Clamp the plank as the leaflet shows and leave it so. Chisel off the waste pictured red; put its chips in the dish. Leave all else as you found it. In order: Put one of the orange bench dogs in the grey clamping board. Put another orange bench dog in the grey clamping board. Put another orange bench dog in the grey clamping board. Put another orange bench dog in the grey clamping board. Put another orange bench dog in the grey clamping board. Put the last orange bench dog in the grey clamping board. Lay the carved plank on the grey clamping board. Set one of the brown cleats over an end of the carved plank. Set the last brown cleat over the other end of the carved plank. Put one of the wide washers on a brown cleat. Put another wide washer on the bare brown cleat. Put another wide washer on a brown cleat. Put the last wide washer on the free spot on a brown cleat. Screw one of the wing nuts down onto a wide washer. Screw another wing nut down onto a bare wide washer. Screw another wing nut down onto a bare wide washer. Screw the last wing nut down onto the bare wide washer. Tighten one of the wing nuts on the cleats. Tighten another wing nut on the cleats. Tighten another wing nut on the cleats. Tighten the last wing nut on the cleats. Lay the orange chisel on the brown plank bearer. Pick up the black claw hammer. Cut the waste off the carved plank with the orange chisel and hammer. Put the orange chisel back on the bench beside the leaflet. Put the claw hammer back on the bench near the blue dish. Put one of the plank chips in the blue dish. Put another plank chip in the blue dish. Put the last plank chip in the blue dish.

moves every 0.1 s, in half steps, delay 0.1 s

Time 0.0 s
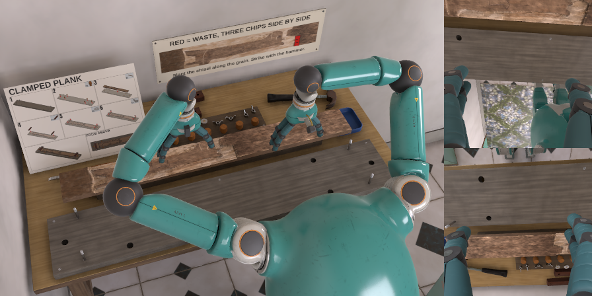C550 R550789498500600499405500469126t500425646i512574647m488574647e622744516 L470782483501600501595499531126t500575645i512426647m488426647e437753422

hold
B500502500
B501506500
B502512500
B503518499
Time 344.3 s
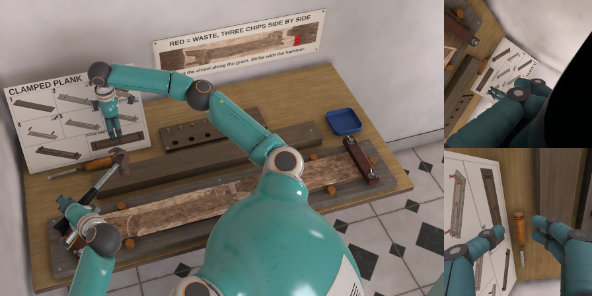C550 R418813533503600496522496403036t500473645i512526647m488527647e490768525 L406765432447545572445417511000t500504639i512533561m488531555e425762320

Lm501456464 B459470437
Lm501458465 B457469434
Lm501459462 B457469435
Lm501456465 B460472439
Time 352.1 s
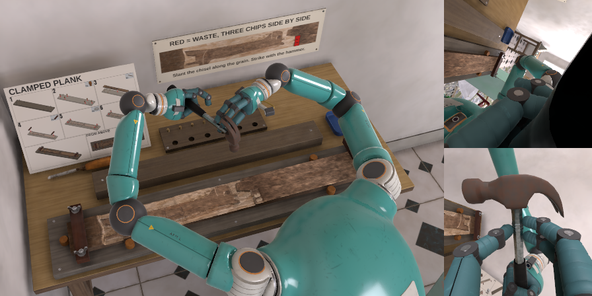C550 R495759485432510428495401491010t500486645i512513646m488512646e595796540 L485767514583539539518414547000t500504639i512533561m488531555e437774422

Rt500527484m500477489 Lm501458465
Rm500477489 Lm501459462
Lm501456465
Lm501458465
Lm501458464
Lm501456465
Lm501456464
R498502499 Lm501458465
Lm501459462
Lm501456465
Lm501458465
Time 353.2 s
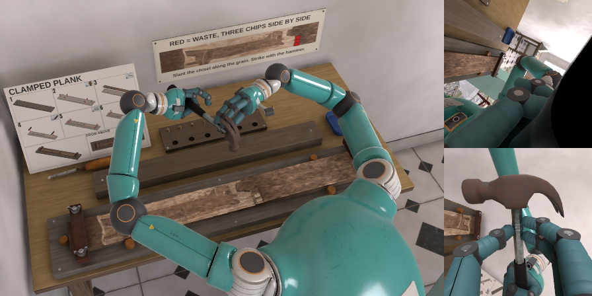C550 R495759485432510428495401491008t500487644i512512646m488512646e595796540 L485767514583539539519414547000t500504639i512533561m488531555e437774422

L501496498m501458464
Rt500519491i500483493m500483493 Lm501456465
Rt500506497i500495498m500495498 Lm501456464
Rt500499500i500501500m500501500 Lm501458465
Rt500498500i500502500m500502500 Lm501459462
Rt500497500i500503500m500503500 Lm501456465
Rt500496500i500504499m500504499 Lm501458465
Rt500492500i500508499m500508499 Lm501458464
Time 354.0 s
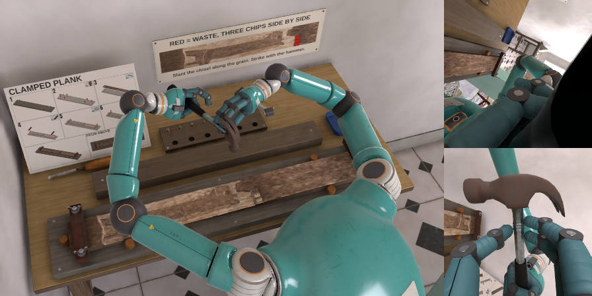C550 R495760485432510428495401491016t500483645i512517647m488517647e595796540 L485766514583539539518414547000t500504639i512533561m488531555e437774422

Rt500493501i500508500m500508500 Lm501456465
Ri500505501m500505501 Lm501456464
R501498498 Lm501458465
Lm501459463
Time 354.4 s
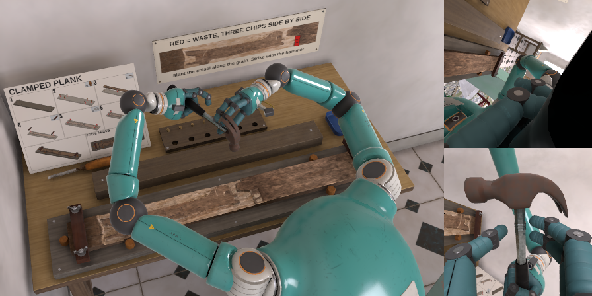C550 R495759485432510428495401491030t500477645i512524647m488524647e595796540 L485766514583540539518414548000t500504639i512533561m488531555e437773422

Rt500499500i500499500m500499500 Lm501456465
Lm501458465
Lm501458464
Lm501456465
Ri500499500m500499500 Lm501456464
R498498499497502501500t500506498i500494498m500494498 Lm501458465
R498498499496502502500t500504500i500495500m500495500 Lm501459463
R499500497t500504500i500495500m500495500 Lm501456465
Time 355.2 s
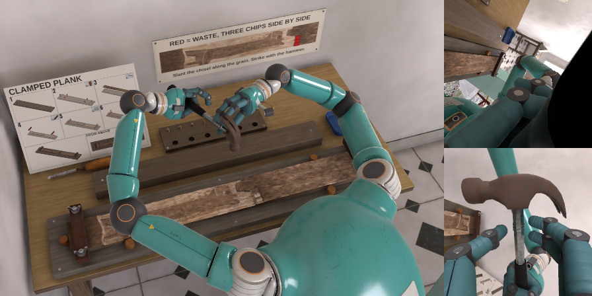C550 R495759485431509428496400492023t500479644i512519646m488519646e595797540 L485766514583540539518414548000t500504639i512533561m488531555e437773422

Rt500503501i500496501m500496501 Lm501458465
Rt500504501i500495500m500495500 Lm501458464
Rt500504500i500495500m500495500 Lm501456465
Rt500505500i500494500m500494500 Lm501456464
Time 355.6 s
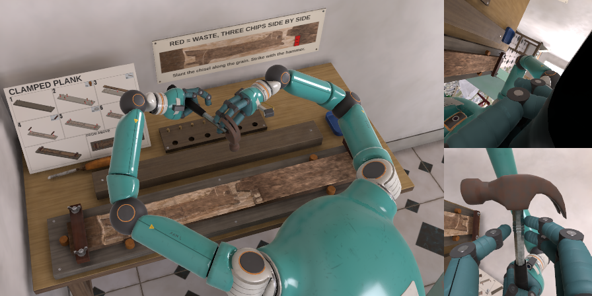C550 R495759484431508428496400492015t500483646i512515647m488515647e595797540 L485766514583540539518414548000t500504639i512533561m488531555e437773422

Rt500505500i500494500m500497500 Lm501458465
Rt500503499i500497499m500497499 Lm501459463
Rt500514494i500489495m500489495 Lm501456465
Rt500524487i500481490m500480490 Lm501458465
Rt500529483i500477488m500476488 Lm501458464
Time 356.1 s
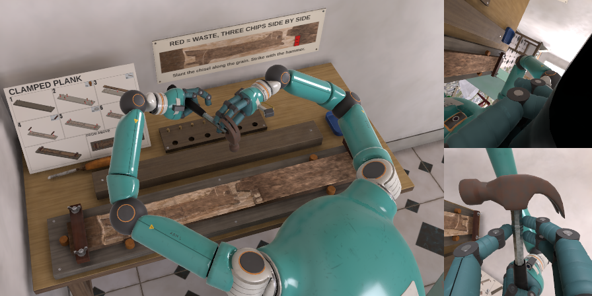C550 R495759484431508428496400492010t500486645i512513647m488513647e595797540 L485766514583540539518414548000t500504639i512533561m488531555e437774422

Rt500528484m500477489 Lm501456465
Rt500528484i500477489m500476489 Lm501456464
Lm501458465
Lm501459463
L500498500497500498500m501456465
L497498501499498502500m501458465
L495500504503494507500m501458464
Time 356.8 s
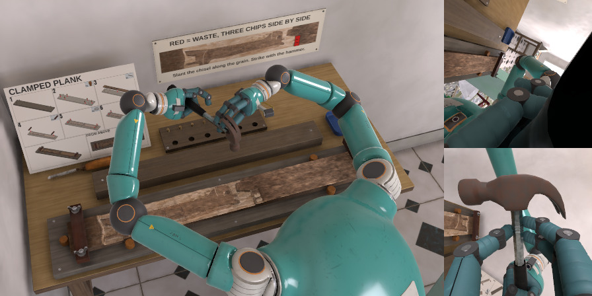C550 R495759484431508428496400492008t500487645i512512646m488512647e595797540 L485766514582540540519414547000t500504639i512533561m488531555e437774421

L493500507509490511500m501456465
L492502509512486515500m501456464
L490502510513486516500m501458465
L493506510518488517500m501459463
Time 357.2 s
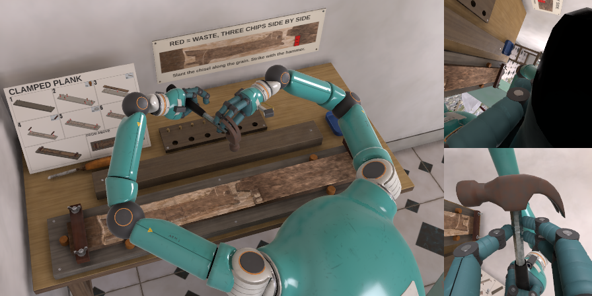C550 R495760484431509428496400492008t500486645i512511646m488512647e595797540 L483767516574543551524412540000t500504639i512533561m488531555e436772417

L494506508514490515500m501456465
L497504505509494508500m501458465
L499500502m501458465
Lm501456465
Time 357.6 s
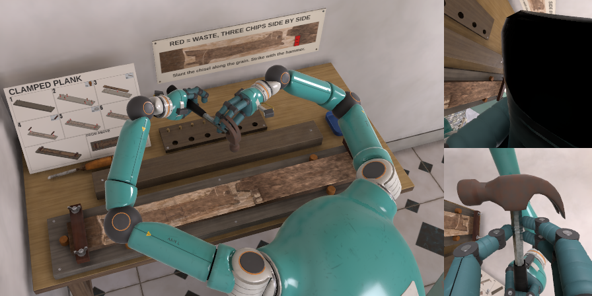C550 R495759484431508428496400492008t500486645i512511646m488512647e595797540 L482767517568544558528410535000t500504639i512533561m488531555e435772415

Lm501456464
Lm500457465
Lt500495498m500458463
Lt500496497i500475464m500455466
L502500501m500456467
Lt500497497i500474465m500456466
Lt500497497m500453468
Li500473466m500453467
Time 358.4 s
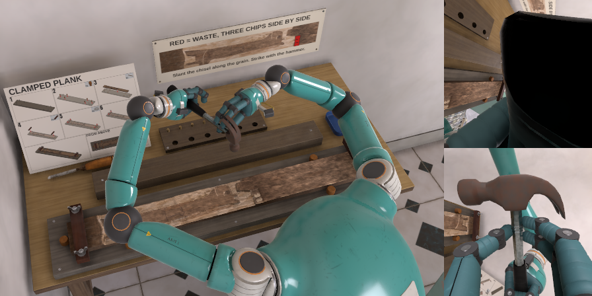C550 R495759484431508428496400492008t500486645i512511646m488511647e595797540 L482767518568544558528411535000t500503635i512533560m488531554e435772415

Lt500498497m500454468
Lt500498496i500472467m500475472
Lt500493495i500478470m500483475
Lt500486498i500498490m500502497
Lt500472497i500513533m500514542
Lt500468494i500481585m500477594
Lt500471490i500448591m500456597
